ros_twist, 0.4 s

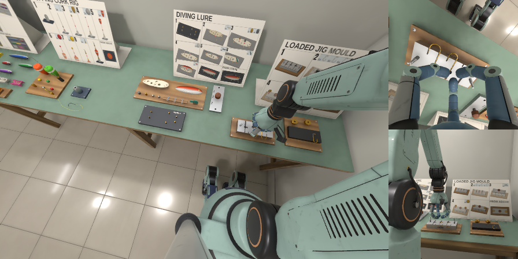R 307 -12 71, -1 0 -100, 5 100 0, 13, tips 0 -16 132, 12 7 131, -12 7 131. Base. Camera 35 222 624, 35 7 -93, 21 -98 0

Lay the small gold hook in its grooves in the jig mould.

twist: {linear: {x: 0.030, y: -0.186, z: 0.047}, angular: {x: 0.00, y: -0.01, z: -0.02}}
gripper: {position: 0.017}
thumb: {thumb_x: 0.000, thumb_y: -0.001, thumb_z: 0.003}
index: {index_x: 0.006, index_y: 0.003, index_z: 0.003}
middle: {middle_x: -0.006, middle_y: 0.003, middle_z: 0.004}
cmd_vel: {linear: {x: 0.000, y: 0.000}, angular: {z: 0.000}}
